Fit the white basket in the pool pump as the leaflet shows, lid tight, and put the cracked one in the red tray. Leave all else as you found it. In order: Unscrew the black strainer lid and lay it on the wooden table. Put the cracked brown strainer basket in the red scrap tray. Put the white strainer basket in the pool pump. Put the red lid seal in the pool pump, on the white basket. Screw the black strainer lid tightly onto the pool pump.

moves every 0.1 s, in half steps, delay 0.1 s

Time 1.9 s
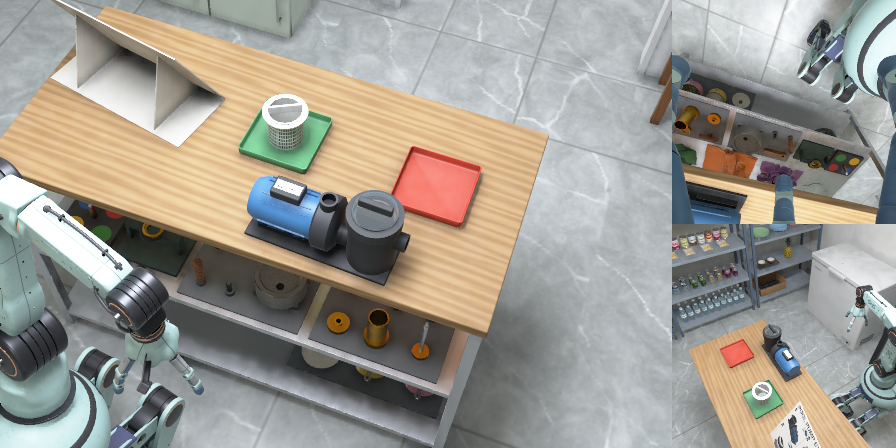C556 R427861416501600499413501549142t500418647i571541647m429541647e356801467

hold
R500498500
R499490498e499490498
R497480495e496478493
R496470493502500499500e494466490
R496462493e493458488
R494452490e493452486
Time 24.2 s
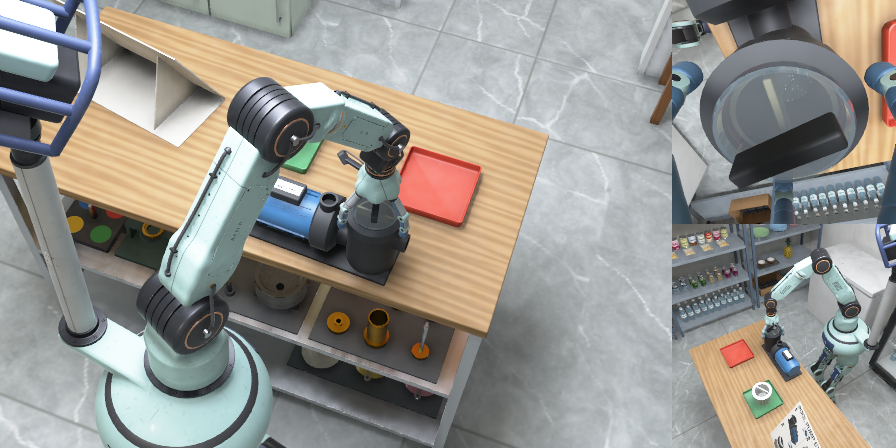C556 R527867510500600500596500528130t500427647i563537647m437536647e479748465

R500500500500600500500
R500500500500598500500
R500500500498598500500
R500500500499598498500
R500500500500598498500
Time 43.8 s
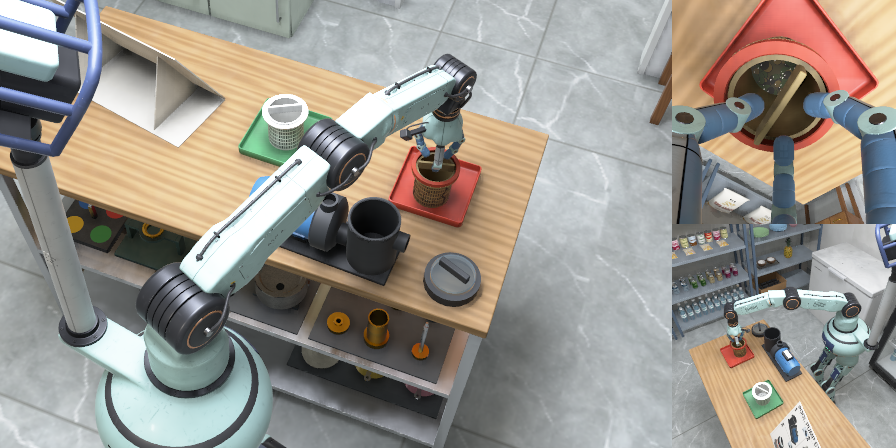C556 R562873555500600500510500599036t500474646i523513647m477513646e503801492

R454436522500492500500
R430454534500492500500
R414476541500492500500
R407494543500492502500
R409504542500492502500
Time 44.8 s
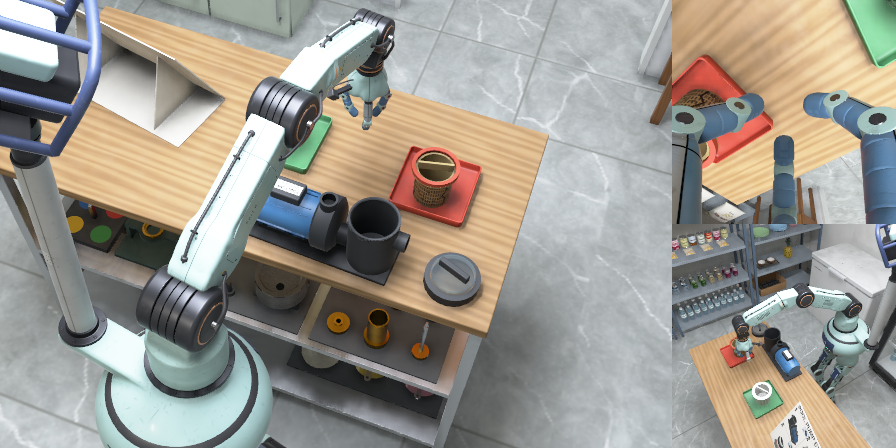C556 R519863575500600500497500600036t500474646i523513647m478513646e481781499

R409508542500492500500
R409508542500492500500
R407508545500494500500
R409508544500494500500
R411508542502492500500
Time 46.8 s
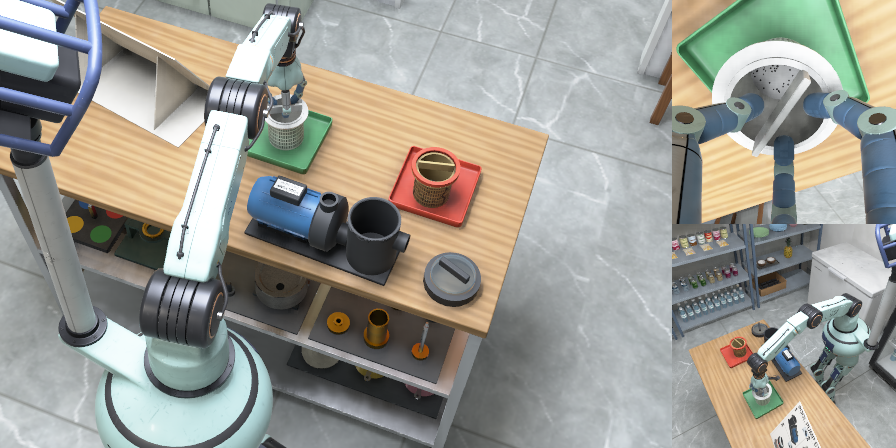C556 R475880596500600500484500599036t500474646i523513647m478513646e459795513

hold
hold
Rt500504500i495498500m504498500
hold
Rt500504500i495497500m504498500
Rt500504500i495497500m504497500
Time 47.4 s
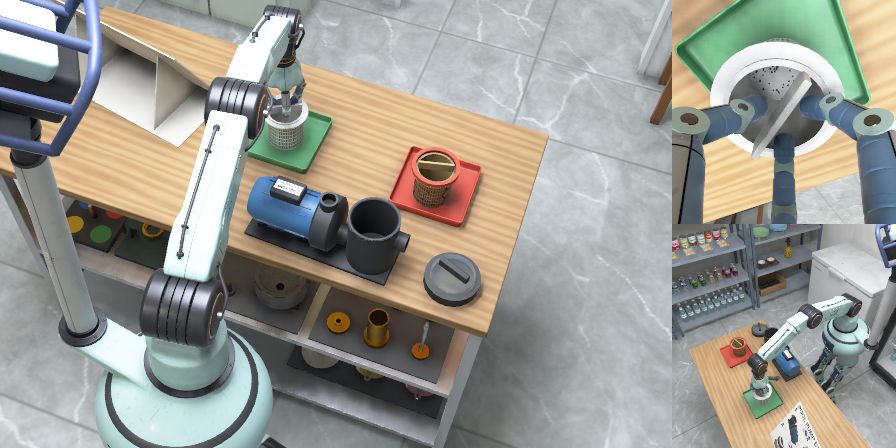C556 R475880596500600500484500599029t500477646i519511647m481511647e459795513

Rt500504500i495497500m504497500
Rt500504500i495497500m504497500
Rt500504500i495497500m504498500
Rt500504500i495497500m505498500
Rt500504500i495497500m505498500
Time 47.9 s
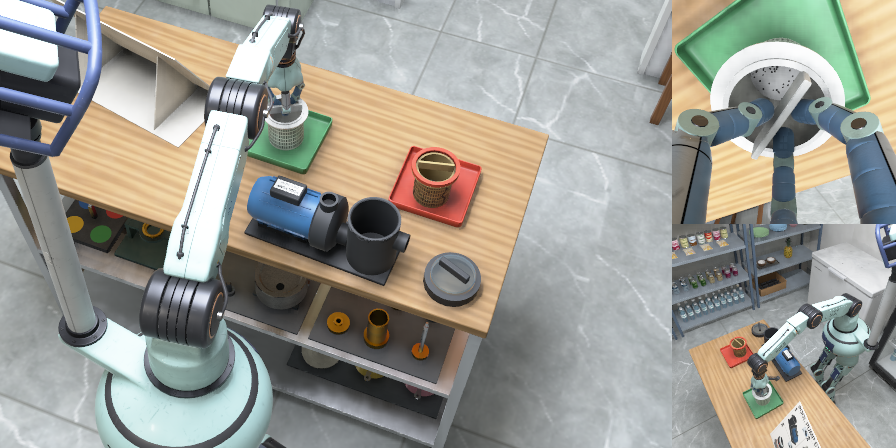C556 R475880596500600500484500599016t500483646i512507647m486508647e459795513

Rt500504500i495497500m505497500
Rt500505500i495497499m505497500
Rt500499500i494496499m505497500
Rt500501499i498498498m501499499
Rt500507496i492494495m507495495
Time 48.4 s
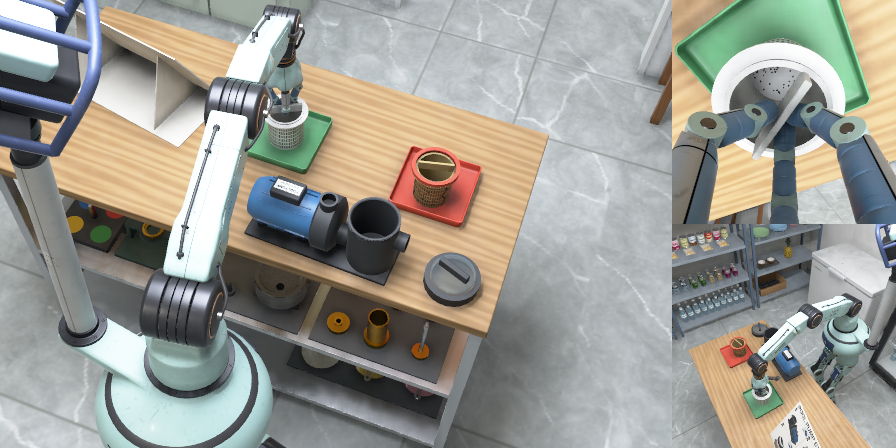C556 R475880596500600500484500599006t500485647i507505648m492505647e459795513

Rt500514493i486491490m514492490
Rt500517491i482489487m518489487
R500486500500502500500t500516492m516490488
R500464500500504500500m516490488
R502440499500506500500i484488488
R504422491500510500500
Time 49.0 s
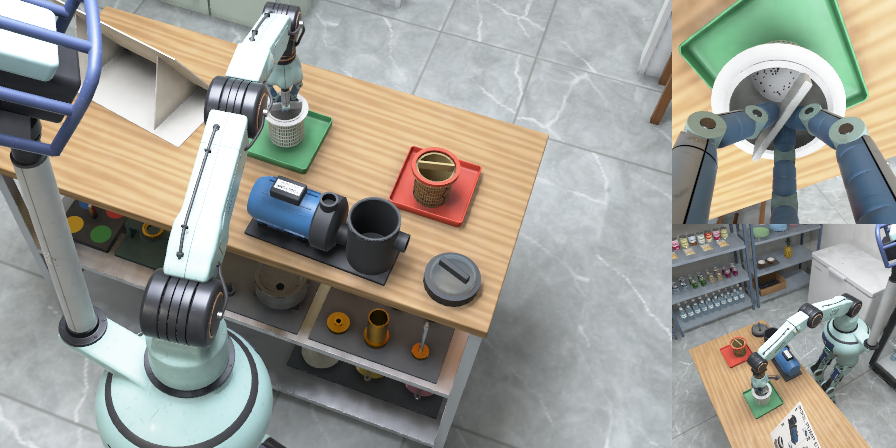C556 R475876596500600500486500599002t500488646i505504646m494504645e459793513

R512412478500512500500
R522408462500514500500
R534416446498514500500
R541430434498514500500
R545444427500514502500
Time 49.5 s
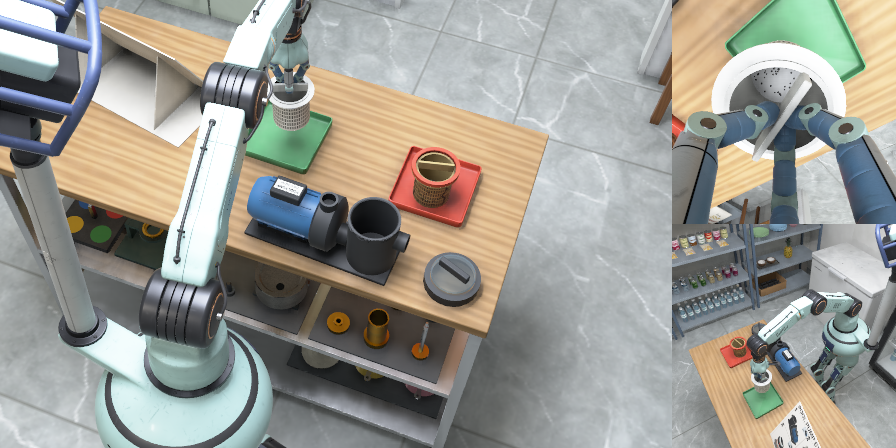C556 R480854588500600501497500600002t500488646i505504646m494504645e460776504

R549450417500514502500
R552460414498514500500
R554468412498512500500
R552476412498512500500
R552478412498512500500
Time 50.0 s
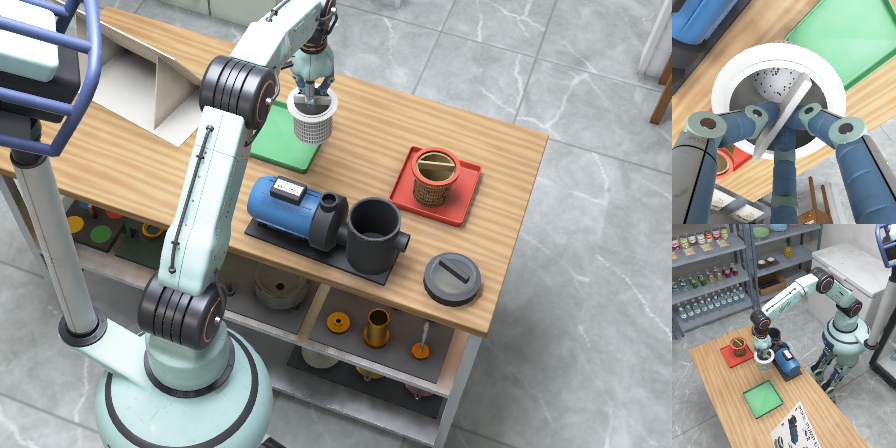C556 R493841565500600501510499599002t500487646i505504646m494504645e464756486

R554478412498510500500
R554478412498510500500
R555480411498512500500
R555482411498514500500i485487489
R553484410498514500500
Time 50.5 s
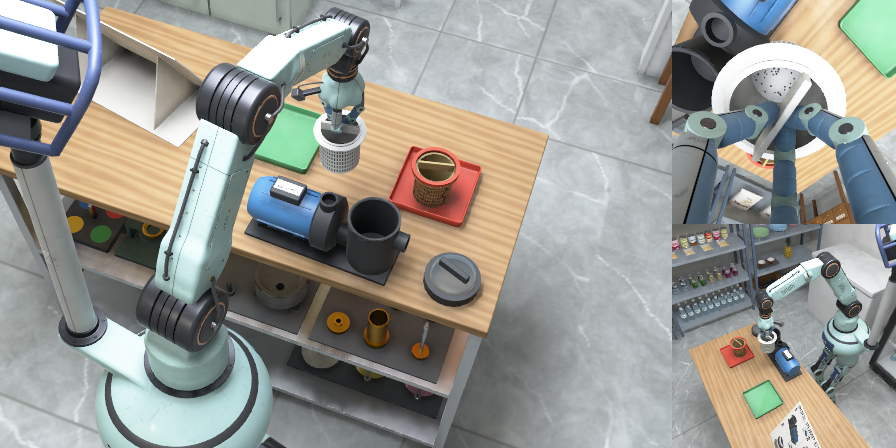C556 R510835538500600501522499597002t500487646i505504646m494504645e467744467

R555488411498512500500
R555498411498512500500
R552510414498514500500
R541522432498514500500
R524532461500510500500
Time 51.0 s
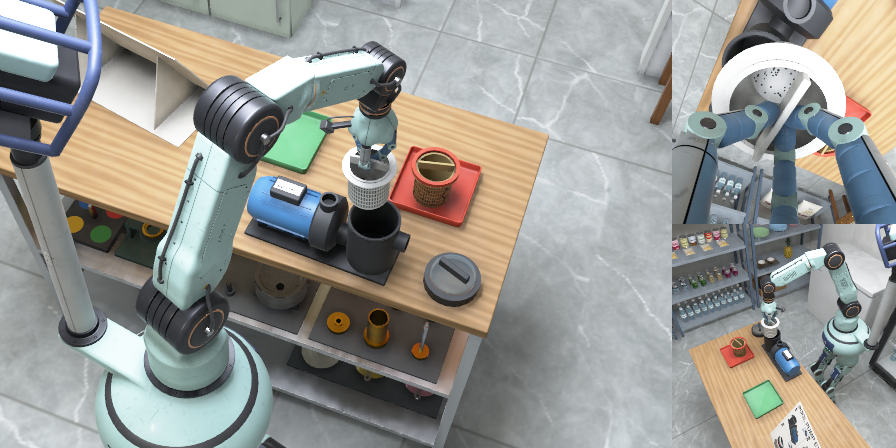C556 R524835516500600500533500594002t500487646i505504646m494504645e468740458

R510528484500506500500
R503514497
hold
R498500500498500500500
hold
